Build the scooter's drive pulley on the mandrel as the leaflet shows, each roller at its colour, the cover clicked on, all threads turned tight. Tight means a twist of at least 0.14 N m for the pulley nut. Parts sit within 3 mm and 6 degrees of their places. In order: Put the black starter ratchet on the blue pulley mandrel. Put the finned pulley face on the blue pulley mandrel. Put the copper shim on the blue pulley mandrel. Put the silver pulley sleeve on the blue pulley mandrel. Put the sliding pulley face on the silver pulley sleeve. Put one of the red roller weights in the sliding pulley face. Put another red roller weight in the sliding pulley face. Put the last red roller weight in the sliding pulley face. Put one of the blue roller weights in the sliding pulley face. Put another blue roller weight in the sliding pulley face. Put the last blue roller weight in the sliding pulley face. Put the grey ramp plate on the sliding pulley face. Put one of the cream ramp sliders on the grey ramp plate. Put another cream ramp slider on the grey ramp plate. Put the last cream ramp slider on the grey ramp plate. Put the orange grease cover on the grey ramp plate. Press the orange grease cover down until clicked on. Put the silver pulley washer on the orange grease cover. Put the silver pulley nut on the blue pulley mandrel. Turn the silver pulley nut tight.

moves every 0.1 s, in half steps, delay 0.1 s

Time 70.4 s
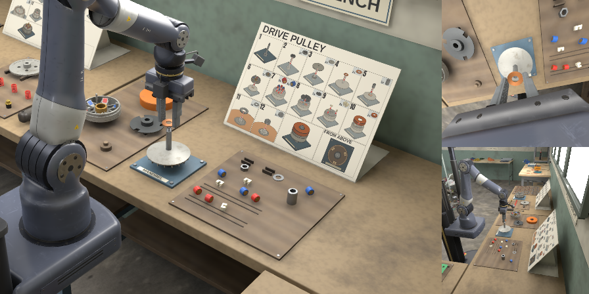C533 R475720611499600500583501445033e431613559

R499504502
hold
hold
hold
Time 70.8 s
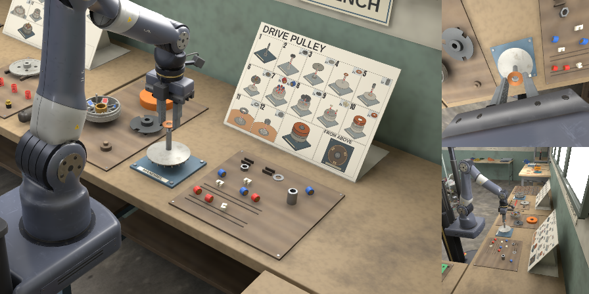C533 R475720611499600500583501445033e431613559

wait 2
R498510499
R498520499
R498522501
R498524501
R496534501
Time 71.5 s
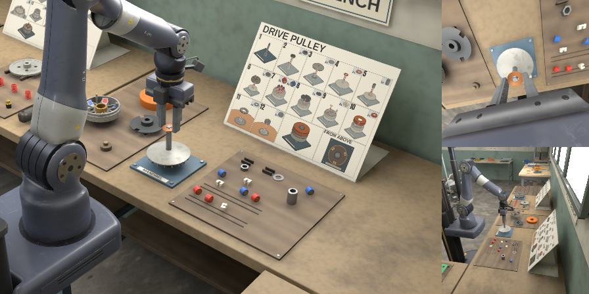C533 R475724611499600500583501445033e432613560

R498544501
R498550501
R498550499
R498538499
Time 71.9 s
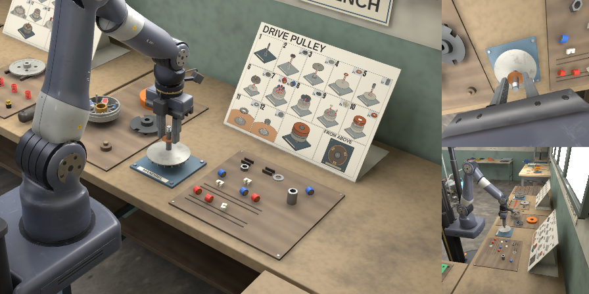C533 R475734611499600500583501445033e437616567

R498522499
R498510501
hold
hold
